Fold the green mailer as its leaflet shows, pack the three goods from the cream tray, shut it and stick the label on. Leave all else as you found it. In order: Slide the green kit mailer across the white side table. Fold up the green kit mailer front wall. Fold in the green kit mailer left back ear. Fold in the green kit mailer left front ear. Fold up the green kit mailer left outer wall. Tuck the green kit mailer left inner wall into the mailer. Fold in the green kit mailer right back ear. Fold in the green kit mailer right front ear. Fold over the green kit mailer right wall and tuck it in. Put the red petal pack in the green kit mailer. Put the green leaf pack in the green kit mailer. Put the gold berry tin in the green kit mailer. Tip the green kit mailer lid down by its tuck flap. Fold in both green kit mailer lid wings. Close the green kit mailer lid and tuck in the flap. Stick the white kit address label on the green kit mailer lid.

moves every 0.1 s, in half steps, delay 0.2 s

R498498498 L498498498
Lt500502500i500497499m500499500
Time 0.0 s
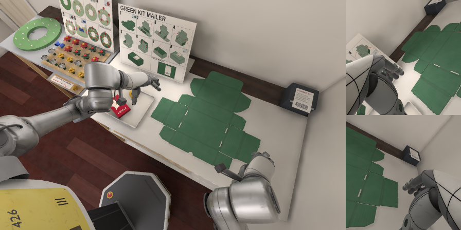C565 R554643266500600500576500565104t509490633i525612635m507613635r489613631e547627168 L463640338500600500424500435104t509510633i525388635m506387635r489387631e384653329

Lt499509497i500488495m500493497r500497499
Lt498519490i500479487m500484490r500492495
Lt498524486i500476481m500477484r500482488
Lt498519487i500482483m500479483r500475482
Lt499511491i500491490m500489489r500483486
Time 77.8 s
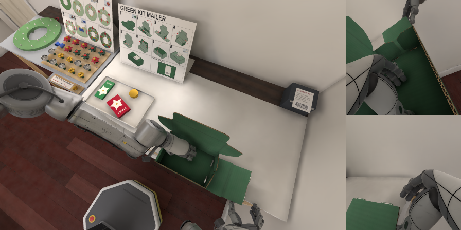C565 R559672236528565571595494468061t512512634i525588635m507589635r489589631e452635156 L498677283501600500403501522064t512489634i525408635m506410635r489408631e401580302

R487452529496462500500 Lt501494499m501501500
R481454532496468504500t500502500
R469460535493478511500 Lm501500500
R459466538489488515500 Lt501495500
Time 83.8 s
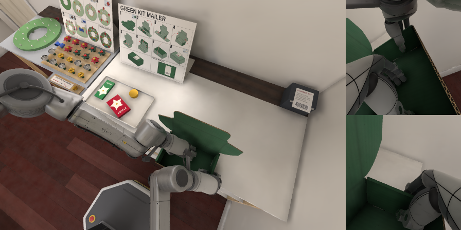C565 R529675262522594527590491457004t517542631i526561634m507561634r489563630e481632173 L498678283501600500403501523065t512489634i524408635m507408636r489408631e401580302

Rt495522491 Lm500499500
Rt494521491i495481492m500490495r500498500 Lt499503499
Rt494521491
Rt493521491 Lt499504500m500500501
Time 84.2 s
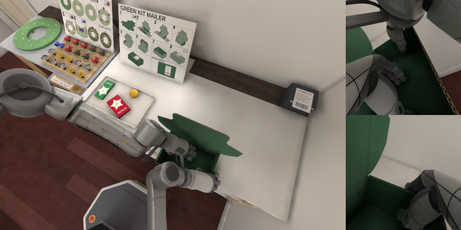C565 R529675263532592523588479458003t518543631i527562635m506561634r489562630e482632175 L498678283501600500403501523065t512489634i524408635m507407635r489408631e401580302

Rt493521491r500497499 Li501500500
R502510498t493521491i497480491 L496508498t499506501i501498501m499498501r500497500
R502506498t492521491 L496498498t499508500i500496500m499495500r500496500
R501504506t492521491 L495492507t499509500m500495500
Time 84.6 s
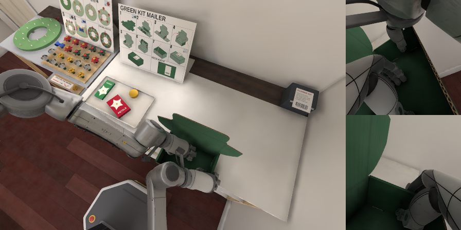C565 R529675263532592523588479458003t518543631i525562635m507561634r489562630e482632175 L498678283501600500403501523065t512490633i525408635m507408635r489408631e401580302

R496506522t491521491 L492492525t499504500
R489506537t491521491 L490494539500502500500t500498500m501500500
R486506545498502500500t490520491 L490496545m500501500
R486506547t490520491 L488498545
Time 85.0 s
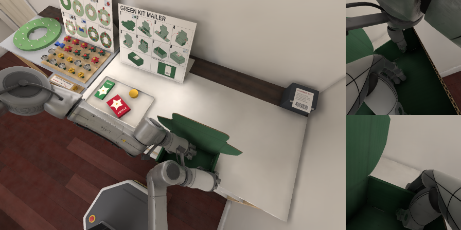C565 R529675264532592523588479458003t517542631i525562635m507562634r489562630e482632177 L497677285501600500403501522078t511498634i525405635m506403635r489404631e400579304

R486506547500502502500t490520491r500496499 L488500543500502500500t500498500m500501500
R486506545t490520491 L490500543t500499500
R488506545t491520491 L490498545500502500500
R490506539500502500500t491520491r500496498 L490496539
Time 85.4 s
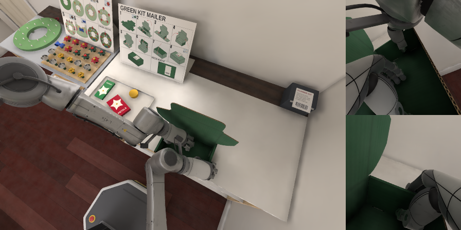C565 R527675275533592522588479457003t517542631i525562635m507561634r489562630e480632189 L496677296501600500403502524074t511494634i525404635m507404635r489404631e403570305

R492506521t491520492 L494496521
Rt491520492
Rt491520492
Rt491520492
